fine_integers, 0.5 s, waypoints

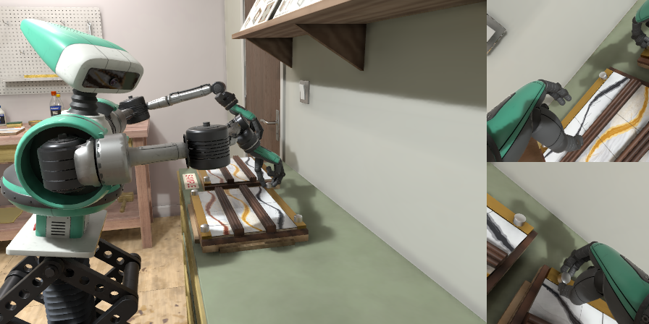R 582 132 75, 0 -1 -100, 100 0 0, 17, tips 15 32 124, 24 63 125, 6 64 125, -10 40 64, -22 39 58. L 571 396 170, 0 0 -100, -95 32 0, 65, tips 15 -7 124, 24 -87 125, 6 -87 125, -10 -40 66, -21 -40 59. Base. Camera 247 -1042 463, 20 95 -25, 98 -21 -2
58197,13178,7469,22152,22190,-24,1694,1473,3164,12417,2381,6331,12505,624,6384,12456,-971,4026,6357,-2162,3911,5777,57079,39615,17046,-18331,25483,62,6510,1455,-663,12408,2374,-8666,12534,640,-8681,12509,-972,-4004,6579,-2146,-3958,5924,0,0,0

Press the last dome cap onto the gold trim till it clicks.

58201,13206,7827,22151,22187,-18,122,1579,3639,12336,2374,6017,12513,623,6049,12478,-975,4018,6187,-2049,4009,5541,57061,39591,17053,-18329,25482,63,6563,1465,-718,12405,2369,-8620,12532,633,-8636,12512,-975,-4018,6582,-2128,-3956,5854,2,1,-1
